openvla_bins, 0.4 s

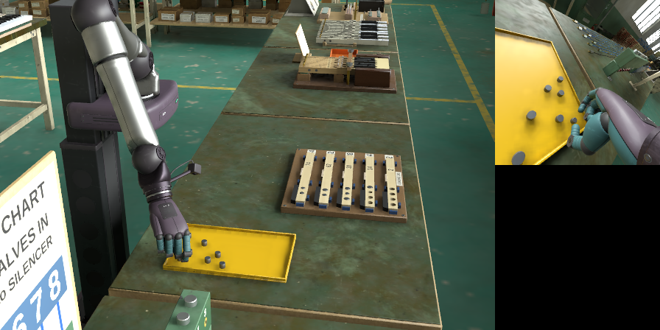R -158 211 1406, 1 90 43, 47 38 -80, 14, tips 17 27 106, 17 68 107, 6 43 74, -10 40 66, -22 39 59. Base. Camera 1621, 0 -91 -42

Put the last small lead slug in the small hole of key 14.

129 127 129 128 128 128 37 128 128 128 128 128 128 128 128 128 128 128 128 128 128 128 128 128 128
